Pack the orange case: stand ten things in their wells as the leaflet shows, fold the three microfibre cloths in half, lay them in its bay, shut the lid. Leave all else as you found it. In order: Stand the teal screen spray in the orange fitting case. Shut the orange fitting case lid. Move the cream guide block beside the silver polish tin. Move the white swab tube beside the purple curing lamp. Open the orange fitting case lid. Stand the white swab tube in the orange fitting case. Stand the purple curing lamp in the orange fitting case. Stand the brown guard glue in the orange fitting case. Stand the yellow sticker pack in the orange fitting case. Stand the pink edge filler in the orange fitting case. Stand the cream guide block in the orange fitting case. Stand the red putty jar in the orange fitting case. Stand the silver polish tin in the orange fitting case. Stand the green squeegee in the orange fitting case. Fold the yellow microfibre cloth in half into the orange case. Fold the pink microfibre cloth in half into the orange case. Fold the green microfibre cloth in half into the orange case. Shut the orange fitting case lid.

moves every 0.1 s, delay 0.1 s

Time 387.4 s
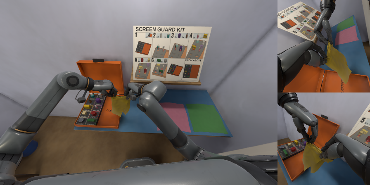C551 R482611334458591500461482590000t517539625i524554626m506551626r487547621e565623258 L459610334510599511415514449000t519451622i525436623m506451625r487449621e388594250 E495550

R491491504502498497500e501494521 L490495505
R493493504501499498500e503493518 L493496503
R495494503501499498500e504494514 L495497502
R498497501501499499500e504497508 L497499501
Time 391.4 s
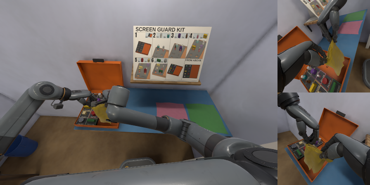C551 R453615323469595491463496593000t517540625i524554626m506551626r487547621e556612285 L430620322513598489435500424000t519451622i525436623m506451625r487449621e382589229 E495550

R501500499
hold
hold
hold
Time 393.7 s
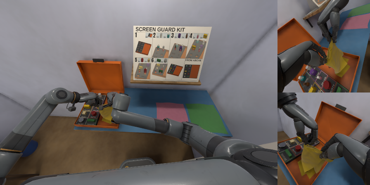C551 R453632334469595501466488593000t517540625i524554626m506551626r487547621e560613283 L430636332514599495438505422000t519451622i525436623m506452625r487449621e387597233 E495550

R501517516503501500500e501499502 L500516515503500501500
R501518516503501501500e501499502 L500516515503500501500
R501518517503501501500 L500516515503500501500
R501518517503501501500 L500515515503500501500
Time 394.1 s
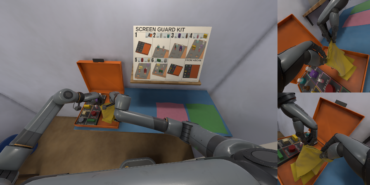C551 R453640343469595506467483593000t517540625i524554626m506551626r487547621e560613284 L431644340513599500437508422000t519451622i525436623m506452625r487449621e391601239 E495550

R500518516503501500500 L500515515503499500500
R500518516503501500500 L500516515503499500500
R500518516503501501500 L501516515503500501500
R501519516503501501500 L500515515503500501500
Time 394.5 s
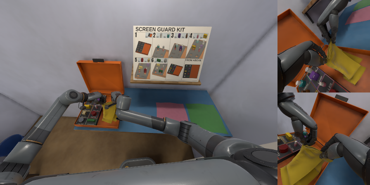C551 R453648350469594511469479593000t517540625i524554626m506551626r487547621e557613284 L430651347513599504438511422000t519451622i525436623m506452625r487449621e395604244 E495550

R501519516504501500500 L500515516503500501500
R501518516504501500500 L501516515503500501500
R501517516504501501500 L501515515503499501500
R500517516505501501500 L501515516503499501500
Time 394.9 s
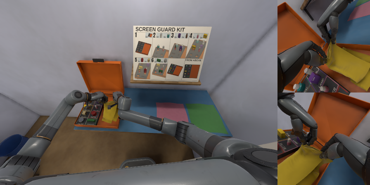C551 R453656358469593517470474592000t517540625i524554626m506551626r487547621e554613283 L431658354511599508438513423000t519451622i525436623m506452625r487449621e399606248 E495550

R501518516505501500500 L500515516503500501500
R501517516505501500500 L501516515503500501500
R500516515505501500500 L501515515503500501500
R500515513504501500500e488498502 L500513514503500501500
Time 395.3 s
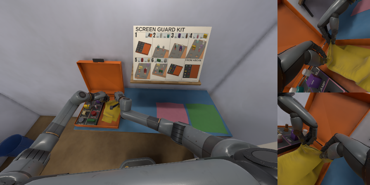C551 R453663365469592524471467590000t517540625i524554626m506551626r487547621e548613282 L431665361510599512438516423000t519451622i525436623m506452625r487449621e404608254 E495550

R501513512504501501500 L500511512
R501511510503501501500 L500509509502499500500
R500508507502500500500 L500507507
R500505504502500500500 L501505505501500501500
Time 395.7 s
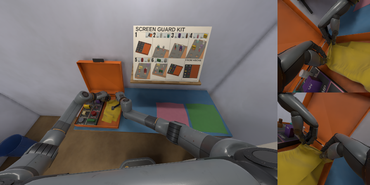C551 R454668370469591529473463589000t517540625i524554626m506551626r487547621e545612283 L431669366510598515438518424000t519451622i525435623m506452625r487449621e407609258 E495550

hold
R500501500
hold
hold
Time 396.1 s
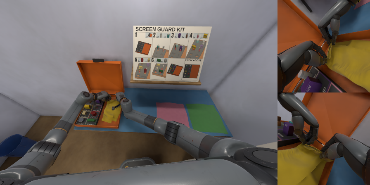C551 R453670371469590530473461588000t517539625i524554626m506551626r487547621e543612283 L431670368509598516438518424000t519451622i525435623m506452625r487449621e408609259 E495550

hold
Rt501513496i499494497m500496497r500502500 Lt500487494m500505497r500499500
Rt500503498i500501499m500503498r499507500 L500500500t499501498i500504500m500495499r499493500
Rt500492499i501508500m500509499r498519502 Lt498516501i500500501m500483502r499486501
Rt500487499i501512500m500509498r499514500 Lt498519501i500498501m500486500r499489500
Rt500485498i501513499m500513499r499508499 Lt498521502m500489500r499492500
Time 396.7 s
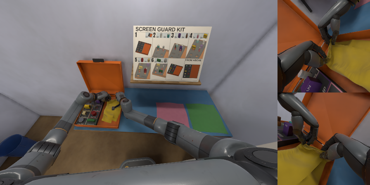C551 R453670371469590530473461588003t517538624i524558625m506557625r486559622e543612283 L431670368509598516438518424001t518458622i525436624m506443625r486439622e408609259 E495550

Rt500492499i501506499m500508500r500505499 Lt499511501m500494499r500496499
hold
hold
Rr500501500
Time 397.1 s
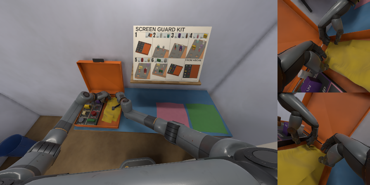C551 R453670371469590530473461588023t517527623i525567625m506566625r486566621e543612283 L431670368509598516438518424022t517473624i525434624m506434625r486434621e408609259 E495550

hold
Rt500501500
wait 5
R500493500 L500493501
R500486500 L500486502
R501481499 L500481501
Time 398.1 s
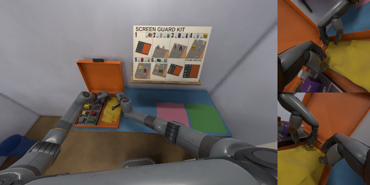C551 R453669371469590530473461588022t517528623i525566625m506566625r486566621e544612283 L431669368509598516438518424022t517473624i525434624m506434625r486434621e407609259 E495550

R501478497500499499500 L500479500500502500500
R502476494499496496500 L500477498499506501500
R504476491498493494500e522492513 L500477496498509502500e493493503
R508477487498492494500e527491514 L499478493498510503500
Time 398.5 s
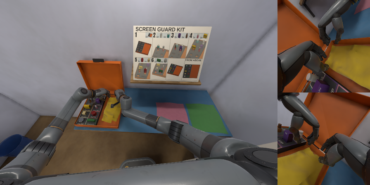C551 R454658369471591528468463587022t517528623i525566625m506566625r486566621e552611286 L431659367509599514433516427022t517473624i525434624m506434625r486434621e403605260 E495550

R511479482498492494500 L498480490498510503500
R514481477498492494500 L498481485498510503500
R515483474497492494500 L497483482498510502500
R515487474498493494500 L497488482498509502500
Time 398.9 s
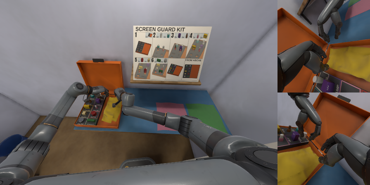C551 R459650360476595522455469583022t517528623i525566625m506566625r486566621e564608289 L430651362506599511422511438022t517473624i525434624m506434625r486434621e398602258 E495550

R514490477498495495500 L497491485499507502500
R511494483498496497500 L498495488499505501500
R508497488499497498500 L498497491499504501500
R504499494
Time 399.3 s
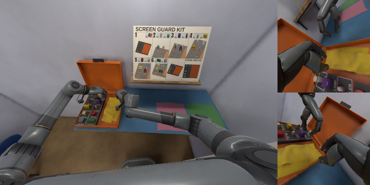C551 R465646352480596518447474581022t517528623i525566625m506566625r486566621e571607289 L429647356504600509417509445022t517473624i525434624m506434625r486434621e396601256 E495550

L500500499
hold
hold
R499500498500498500500t500496500i500503500m500503500r500503500
R498500496499496499500t500491500i501509500m500509500r499509500
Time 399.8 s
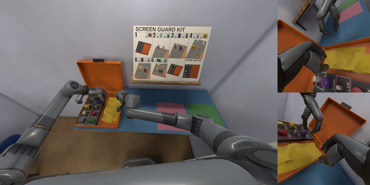C551 R466646350481597518446474580022t517528623i525566625m506566625r486566621e572606289 L428647355504600508416508447022t517473624i525434624m506434625r486434621e395600255 E495550

R498500495499494498500t500486500i501514500m500514500r499514500e503492508
R497501494499493497500t500483500i502517500m500515500r499515500e504490510
R496501493499491497500t500482500i502517500m500517500r498517500
R496502492499490497500t500481500i502517500m500518500r499516500
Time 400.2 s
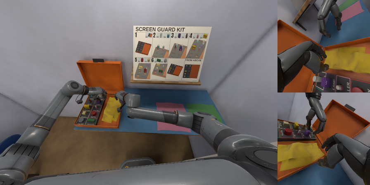C551 R464646348483597515437478575053t517512623i527582625m506581625r484582621e573603293 L428647355504600508416508447022t517473624i525434624m506434625r486434621e395600255 E495550

R496502492499490497500t500485501i502517500m500519500r498519500
R496502492498490497500t500486499i501515499m500517500r499516500
R496503492498490497500t500489498
R496504492499490496500r499506499
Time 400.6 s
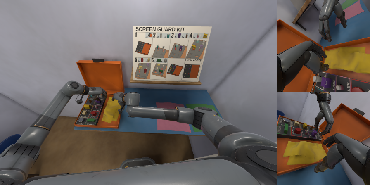C551 R463647344485598510426482564095t517493623i529604624m506604625r482603622e574599297 L428647355504600508416508447022t517473624i525434624m506434625r486434621e395600255 E495550

R496505493499490496500i500502499
R496505493498490497500r500501500
R497505493498490497500
R497506493499490497500
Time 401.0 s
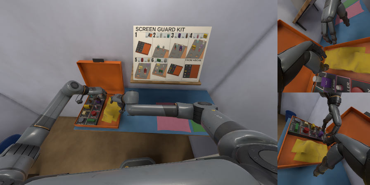C551 R461650341489599506416488553096t517487622i529603625m506607625r482607621e573594301 L428647355504600508416508447022t517473624i525434624m506434625r486434621e395600255 E495550

R496507493499490497500
R496507493499490497500
R497508493499490496500
R497509493498490496500
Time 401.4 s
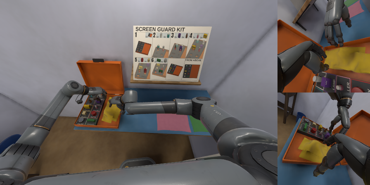C551 R460653338494600504408493539096t517487622i529603625m506607625r482607621e570590304 L428647355504600508416508447022t517473624i525434624m506434625r486434621e395600255 E495550

R497509493498490497500
R498510493499491497500
R498511493500491497500
R497513494500490498500
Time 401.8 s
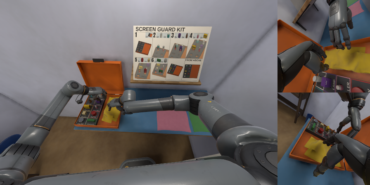C551 R459657335499600501403498525096t517487622i529603625m506607625r482607621e566586307 L428647355504600508416508447022t517473624i525434624m506434625r486434621e395600255 E495550

R497520494501490499500
R498526494502491499500
R499527494502492499500
R499523496502493500500e490503499
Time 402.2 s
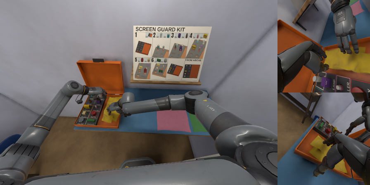C551 R458667332500600503401500511096t517487622i529603625m506607625r482607621e562587307 L428647355504600508416508447022t517473624i525434624m506434625r486434621e395600255 E495550

R499518497502495500500e492502500
R500512498501497500500
R500506498
hold
